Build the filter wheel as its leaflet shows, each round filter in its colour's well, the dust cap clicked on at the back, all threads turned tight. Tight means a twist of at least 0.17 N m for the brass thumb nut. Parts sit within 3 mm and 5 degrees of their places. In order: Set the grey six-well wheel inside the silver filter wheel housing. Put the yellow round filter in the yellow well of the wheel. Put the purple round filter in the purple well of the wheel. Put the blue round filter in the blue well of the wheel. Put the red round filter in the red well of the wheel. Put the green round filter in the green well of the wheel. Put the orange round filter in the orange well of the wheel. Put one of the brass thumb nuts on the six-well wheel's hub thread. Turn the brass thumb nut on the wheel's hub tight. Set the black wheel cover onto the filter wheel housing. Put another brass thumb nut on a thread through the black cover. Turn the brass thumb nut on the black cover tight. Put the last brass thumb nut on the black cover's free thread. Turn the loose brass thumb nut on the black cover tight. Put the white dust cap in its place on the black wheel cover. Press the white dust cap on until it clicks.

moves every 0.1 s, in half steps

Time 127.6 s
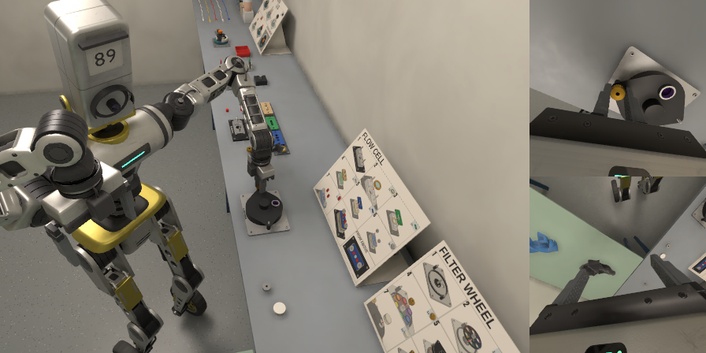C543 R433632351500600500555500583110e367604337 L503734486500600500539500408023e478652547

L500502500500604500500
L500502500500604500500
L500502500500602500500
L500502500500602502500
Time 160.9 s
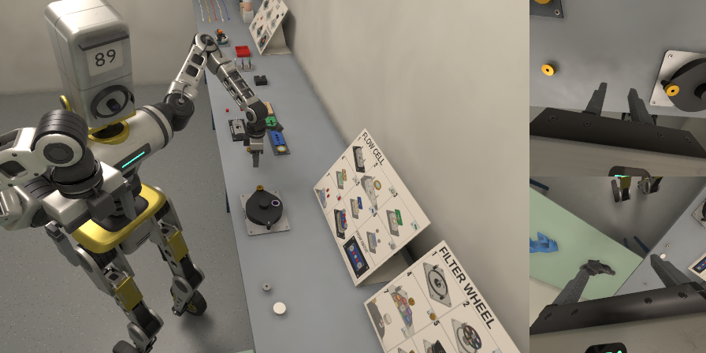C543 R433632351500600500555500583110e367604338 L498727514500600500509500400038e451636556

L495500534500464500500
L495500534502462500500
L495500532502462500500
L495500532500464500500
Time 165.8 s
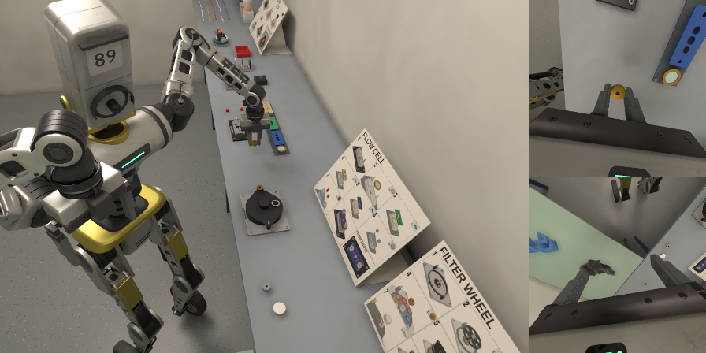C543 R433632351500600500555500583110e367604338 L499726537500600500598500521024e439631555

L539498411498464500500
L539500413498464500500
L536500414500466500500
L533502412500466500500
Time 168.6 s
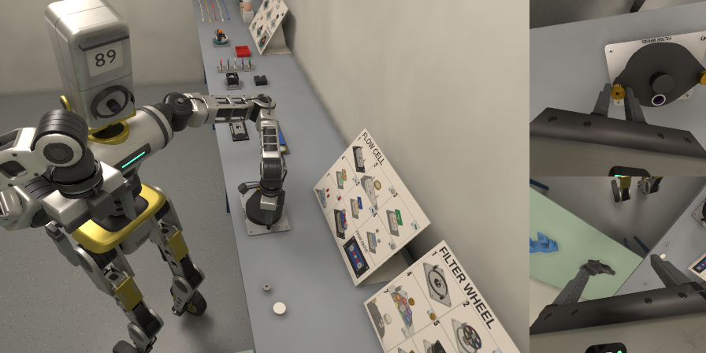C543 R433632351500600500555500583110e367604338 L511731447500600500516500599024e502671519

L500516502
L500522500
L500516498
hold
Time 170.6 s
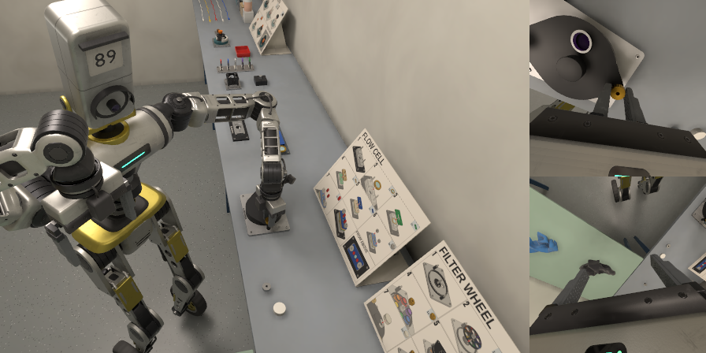C543 R433632350500600500555500583110e367604338 L511734447500600500538500407024e503669518

L500500500500600500500e502492500
L500500500500600500500
L500500500500602500500
L500500502500602500500
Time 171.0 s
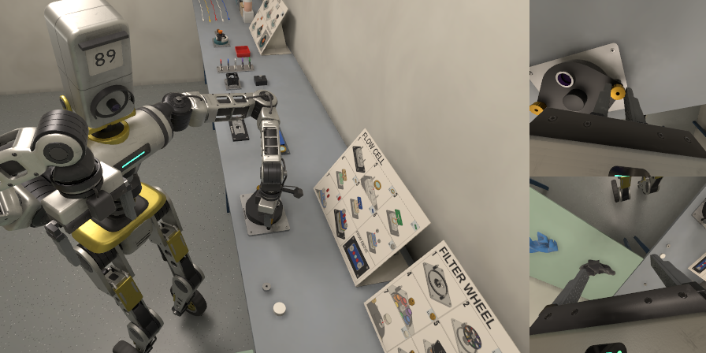C543 R433632351500600500555500583110e367604337 L511734447500600500463500407024e504668518

L500500502500600502500
L500500502500600502500e502490500
L500500500500592500500
L500500500500558500500
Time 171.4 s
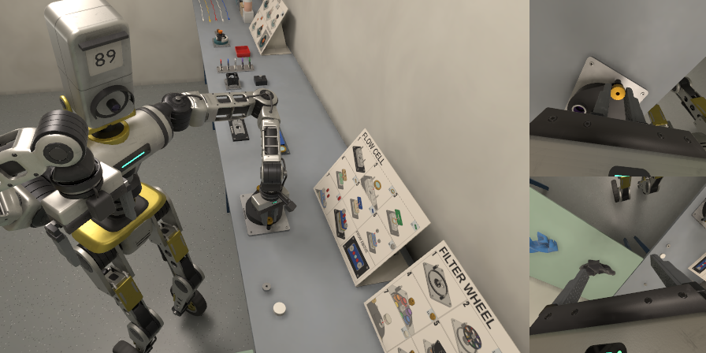C543 R433632350500600500555500583110e367604337 L511735447500600500410500457024e504666518

hold
hold
hold
L500500502500500500510
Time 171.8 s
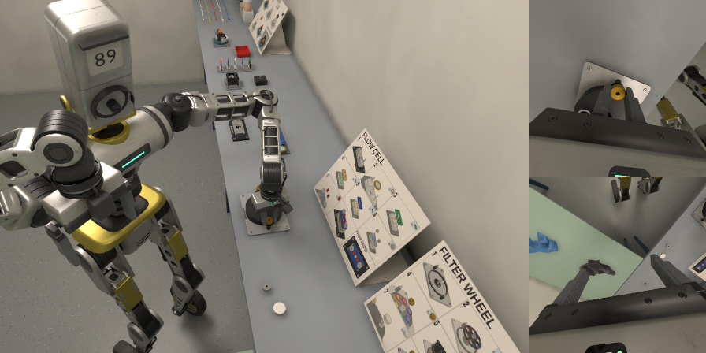C543 R433632351500600500555500583110e367604337 L511735447500600500406500465024e504666518

hold
hold
hold
L500500498500478500500
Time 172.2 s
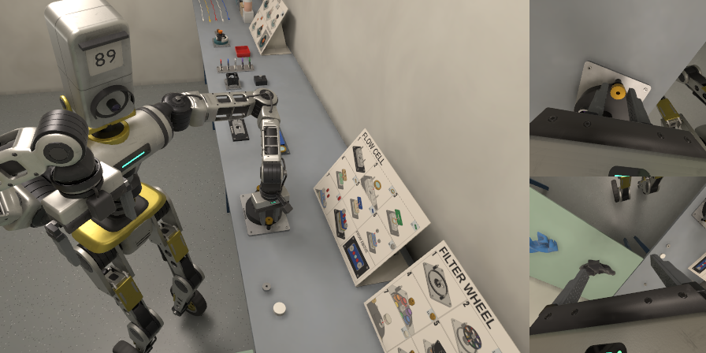C543 R433632351500600500555500583110e367604338 L511735448500600500407500463034e504666518

L500500498500436500500
L500500500500408500500
L500500500500400500500
L500500500500398500500e500500502
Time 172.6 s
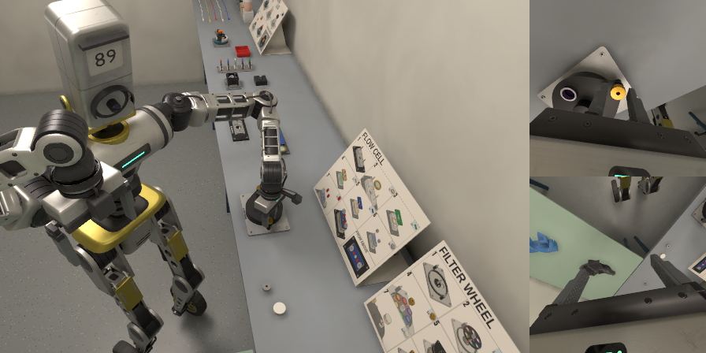C543 R433632351500600500555500583110e367604338 L511734447500600500451500413034e504667518

L500500500500398500500
L500500500500398500500
L500500500500398500500
L500500500500398500500
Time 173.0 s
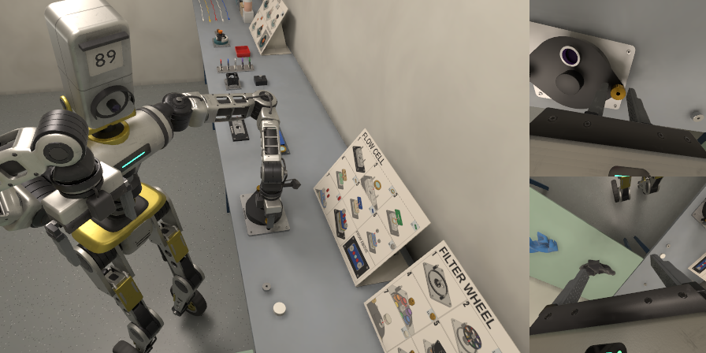C543 R433632351500600500555500583110e367604338 L511734447500600500527500404034e503668518

L500500500500398500500
L500500500502398500500
L500500500502398500500e500502500
L500500500500398500500
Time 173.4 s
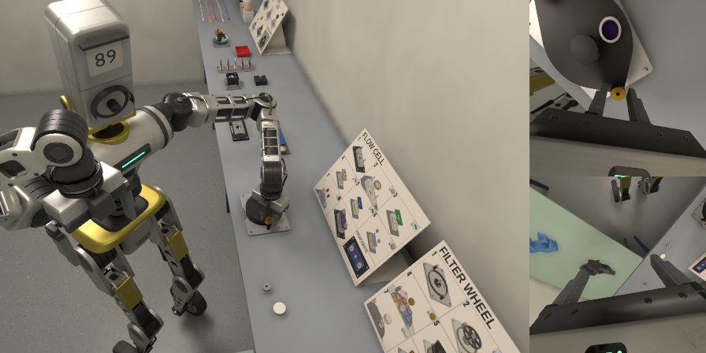C543 R433632351500600500555500583110e367604338 L511734447500600500587500450034e503669518

L500500500500398500500
L498500500500398500500
L500500498500398500500e500502498
L500500500502398500500
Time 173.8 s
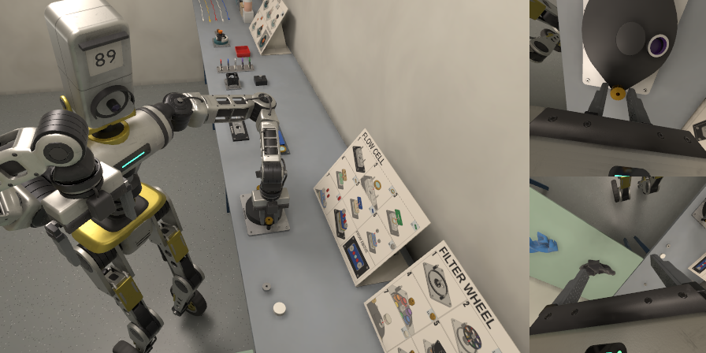C543 R433632351500600500555500583110e367604338 L511734447500600500597500525034e503670519

L500500500500398500500
L500502500500398500500
L500500500500398500500
L500500500500398500500
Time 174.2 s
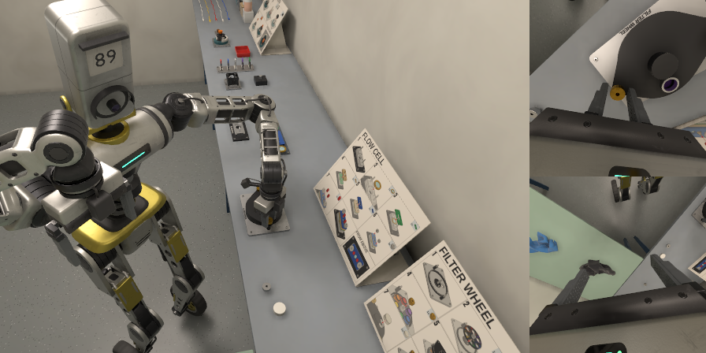C543 R433632351500600500555500583110e367604338 L511735447500600500551500586034e502672519

L500500500500398500500e500500500
L500500500502398500500
L500498500500398500500
L500500500500398500500
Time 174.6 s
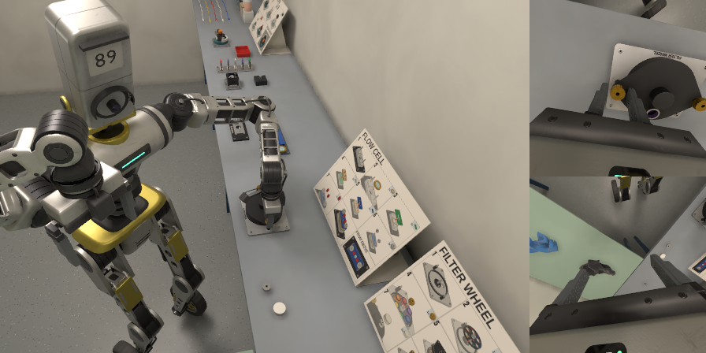C543 R433632351500600500555500583110e367604338 L511734447500600500476500597034e502673519

L500500502500398500500
L500500500500398500500
L500500500500398500500
L500500500500422500500e500500498
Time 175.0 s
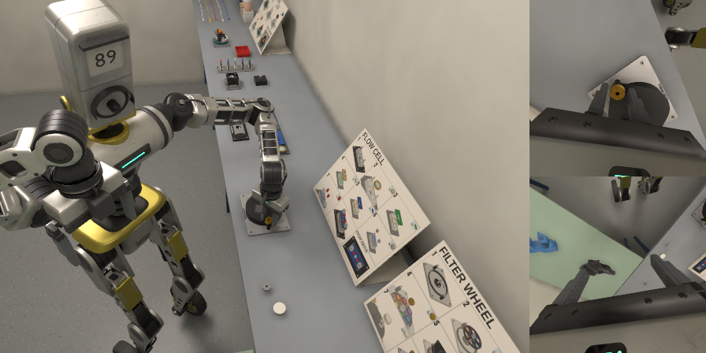C543 R433632351500600500555500583110e367604338 L511734447500600500416500554034e501675519

L500502500500464500500
hold
L500500500
L500500500500500500466
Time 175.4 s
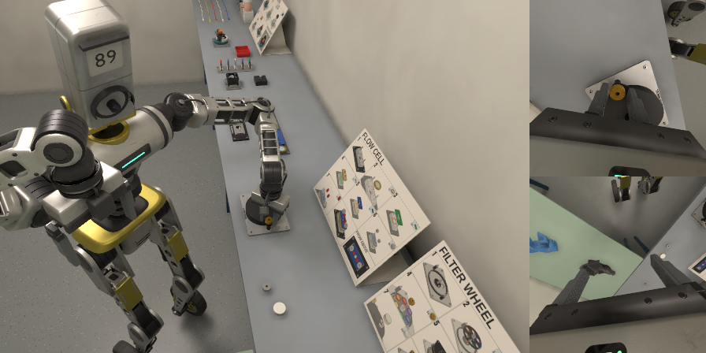C543 R433632351500600500555500583110e367604338 L511735447500600500412500547034e501674519

hold
hold
hold
L500500500500524500500
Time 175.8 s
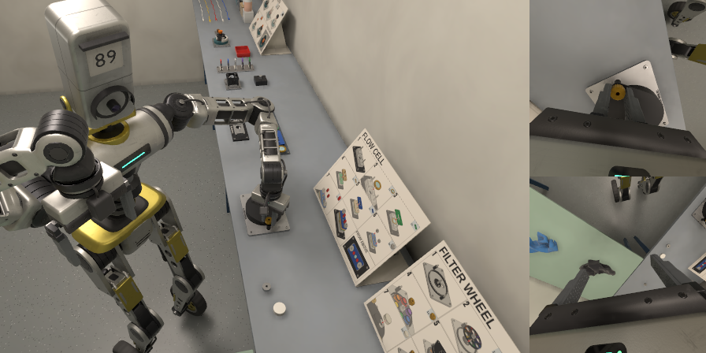C543 R433632351500600500555500583110e367604338 L511735447500600500413500549024e501674519

L500500500500564500500
L500500500500592500500
L500500500500600500500
L500500500500602500500
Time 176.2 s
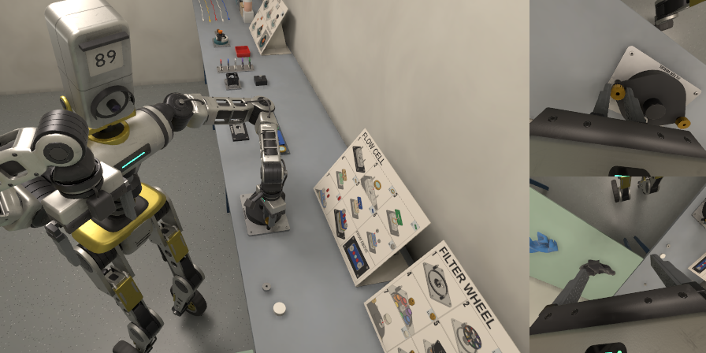C543 R433632351500600500555500583110e367604338 L511735447500600500463500593024e502674519

L500500500500602500500e504488499
L500500500500602500500
L500500500500602500500
L500500500500602500500
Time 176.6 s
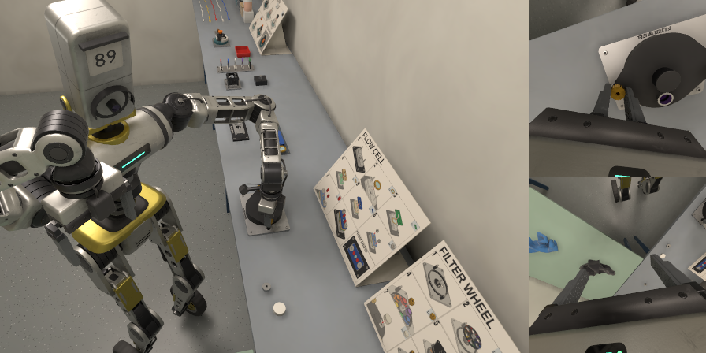C543 R433632351500600500555500583110e367604338 L511735447500600500539500592024e502672518

L500500500500602500500
L500500500500602500500
L500500500500602500500
L500500502500602500500e502490502
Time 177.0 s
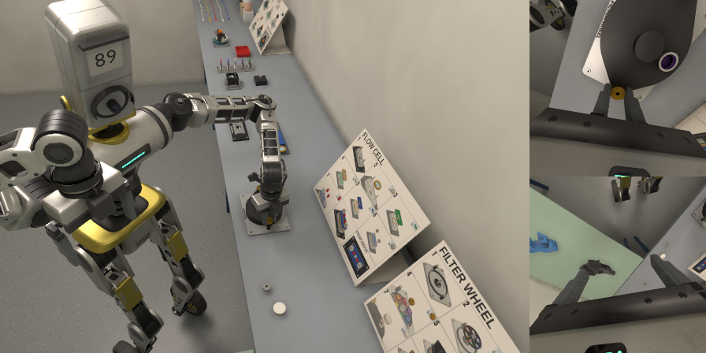C543 R433632351500600500555500583110e367604338 L511735447500600500592500538024e503671518

L500500502500602500500
L500500500500602500500
L500500500500602500500
L500500500500602502500
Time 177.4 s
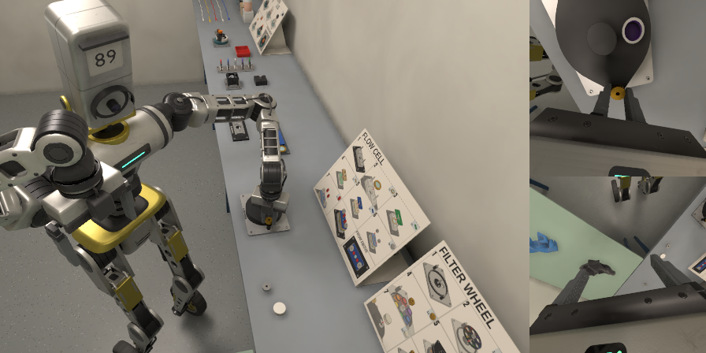C543 R433632351500600500555500583110e367604338 L511735447500600500593500463024e503670518

L500500502500602502500
L500500502500602500500e502490502
L500500502500602500500
L500500500500602500500
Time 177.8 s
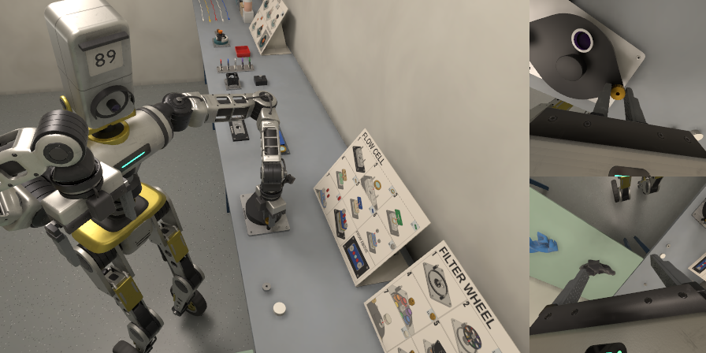C543 R433632350500600500555500583110e367604338 L511735447500600500540500408024e503668518

L500500500500604500500
L500500500500604500500
L500500500500602500500
L500500500500602500500e504486499
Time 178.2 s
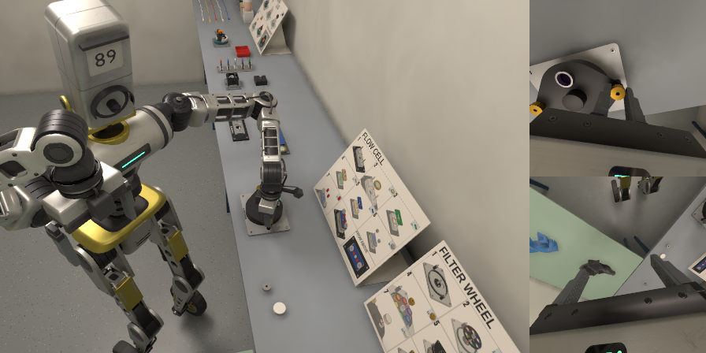C543 R433632351500600500555500583110e367604338 L511735447500600500464500407024e504668518

L500500500500602500500
L500500500500602500500
L500500500500602500500
L500500500500578500500
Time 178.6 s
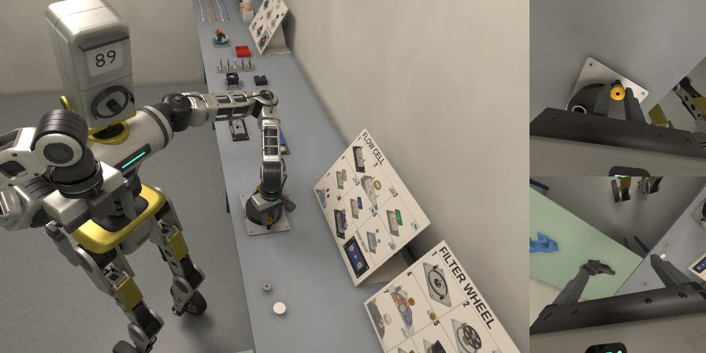C543 R433632351500600500555500583110e367604338 L511735447500600500410500457024e504666518

L500500500500538500500
hold
hold
L500500500500500500510
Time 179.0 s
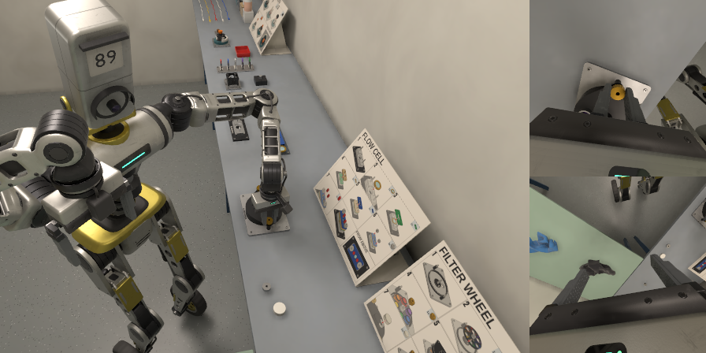C543 R433632351500600500555500583110e367604338 L511735447500600500406500466026e504666518

L500500500500500500509
hold
hold
L500500500500492500500
L500500500500456500500
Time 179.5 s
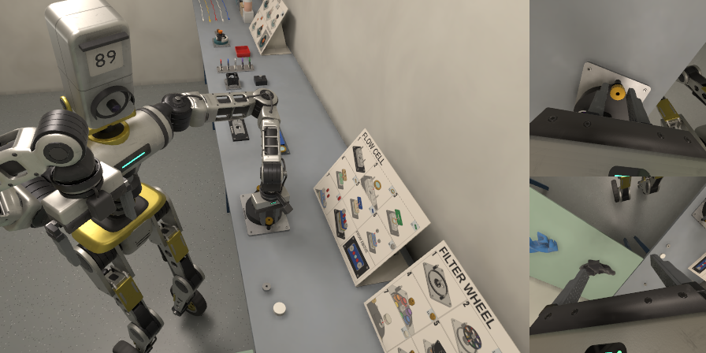C543 R433632351500600500555500583110e367604338 L511735447500600500407500464033e504666518

L500500500500418500500
L500500500500402500500
L500500500500398500500
L500500500500398500500
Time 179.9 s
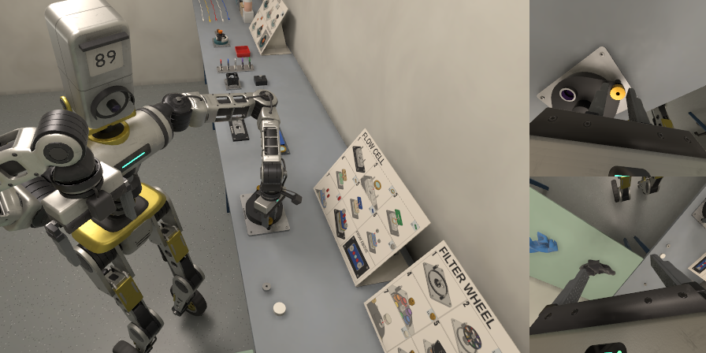C543 R433632351500600500555500583110e367604338 L511735447500600500451500413033e504668518

L500500500500398500500e500498500
L500500500500398500500
L500500500500398500500
L500500500500398500500
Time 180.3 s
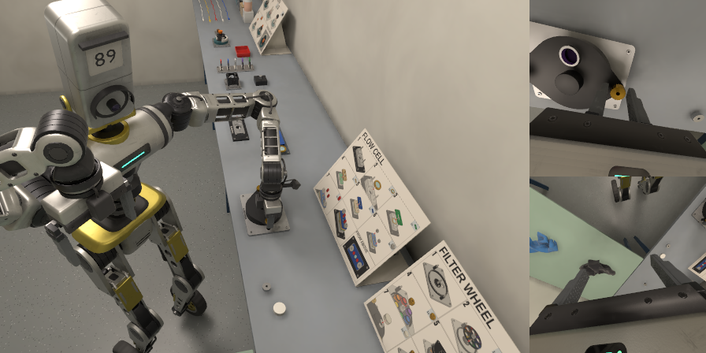C543 R433632351500600500555500583110e367604337 L511735447500600500527500404033e503668518

L500500500500398500500
L500500500502398500500
L500500500502398500500
L500500500500398500500e500500500
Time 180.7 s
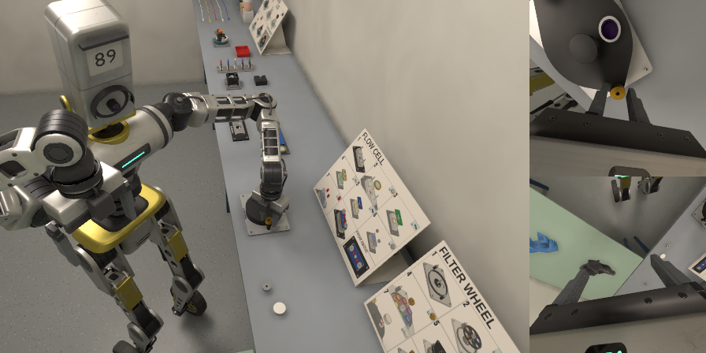C543 R433632351500600500555500583110e367604337 L511735447500600500587500450033e503670518

L500500500500398500500
L500500500500398500500
L500500500500398500500
L500500500500398500500
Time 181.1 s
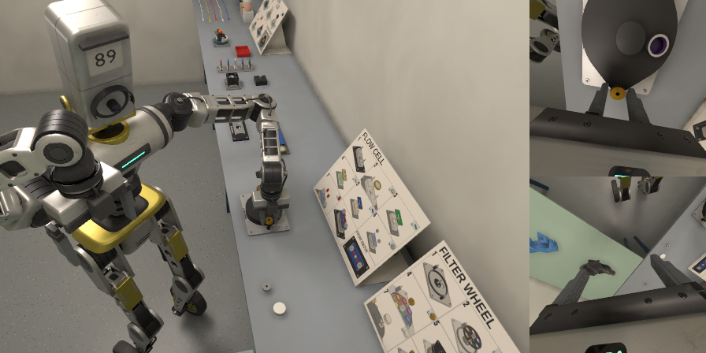C543 R433632351500600500555500583110e367604338 L511735447500600500597500525033e503671518

L498500500500398500500
L500500500500398500500
L500500500500398500500e500500500
L500500500500398500500
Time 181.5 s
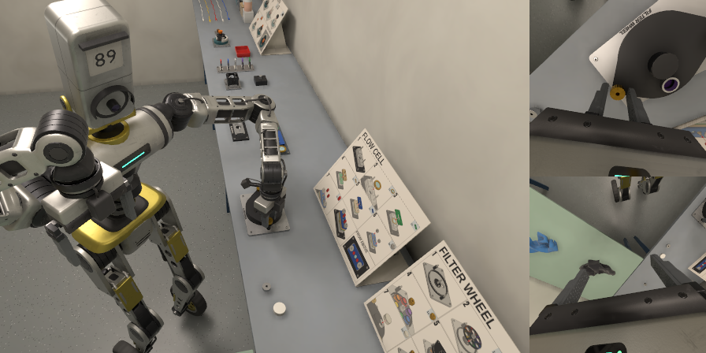C543 R433632351500600500555500583110e367604338 L511735447500600500551500586033e502672519

L500500500500398500500
L500500500500398500500
L500500500502398500500
L500500500502398500500
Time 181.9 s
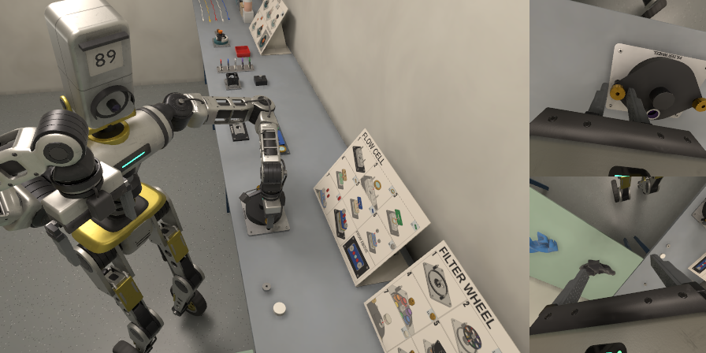C543 R433632351500600500555500583110e367604338 L511735447500600500476500597033e502673518

L500500500500398500500e498504502
L500500500500398500500
L500500500500406500500
L500500500500442500500
